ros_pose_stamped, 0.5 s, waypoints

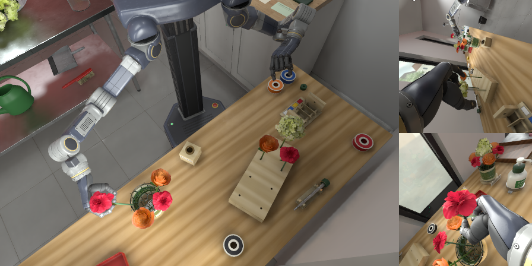R 650 -527 1120, 50 67 -54, 69 -69 -22, 0, tips 18 36 106, 19 52 108, 6 43 67, -10 40 60, -20 38 55. L 438 231 1109, 63 -16 -76, -6 97 -25, 48, tips 15 -4 125, 15 -90 126, 6 -44 74, -10 -41 66, -21 -39 60. Base. Camera 954 -324 1938, -45 15 -88, 42 90 -6
right_pose: {position: {x: 0.6504, y: -0.5271, z: 1.1198}, orientation: {x: -0.830, y: -0.288, z: -0.395, w: 0.269}}
right_gripper: {position: 0.0000}
right_thumb: {thumb_x: 0.0177, thumb_y: 0.0356, thumb_z: 0.1059}
right_index: {index_x: 0.0193, index_y: 0.0517, index_z: 0.1081}
right_middle: {middle_x: 0.0064, middle_y: 0.0433, middle_z: 0.0669}
right_ring: {ring_x: -0.0101, ring_y: 0.0400, ring_z: 0.0603}
right_little: {little_x: -0.0205, little_y: 0.0385, little_z: 0.0547}
left_pose: {position: {x: 0.4379, y: 0.2311, z: 1.1089}, orientation: {x: -0.068, y: 0.935, z: -0.109, w: 0.330}}
left_gripper: {position: 0.0478}
left_thumb: {thumb_x: 0.0147, thumb_y: -0.0039, thumb_z: 0.1247}
left_index: {index_x: 0.0148, index_y: -0.0897, index_z: 0.1256}
left_middle: {middle_x: 0.0062, middle_y: -0.0437, middle_z: 0.0742}
left_ring: {ring_x: -0.0098, ring_y: -0.0405, ring_z: 0.0659}
left_little: {little_x: -0.0210, little_y: -0.0391, little_z: 0.0596}
base: {forward: 0.0000, left: 0.0000, turn_left: 0.000}

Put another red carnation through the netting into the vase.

right_pose: {position: {x: 0.6445, y: -0.5106, z: 1.0428}, orientation: {x: -0.825, y: -0.301, z: -0.400, w: 0.262}}
right_thumb: {thumb_x: 0.0182, thumb_y: 0.0391, thumb_z: 0.1043}
right_index: {index_x: 0.0199, index_y: 0.0481, index_z: 0.1062}
right_middle: {middle_x: 0.0063, middle_y: 0.0433, middle_z: 0.0668}
right_ring: {ring_x: -0.0104, ring_y: 0.0403, ring_z: 0.0600}
right_little: {little_x: -0.0197, little_y: 0.0383, little_z: 0.0547}
left_pose: {position: {x: 0.4380, y: 0.2311, z: 1.1089}, orientation: {x: -0.069, y: 0.935, z: -0.110, w: 0.330}}
left_index: {index_x: 0.0148, index_y: -0.0901, index_z: 0.1256}
left_middle: {middle_x: 0.0062, middle_y: -0.0437, middle_z: 0.0741}
left_little: {little_x: -0.0215, little_y: -0.0394, little_z: 0.0593}
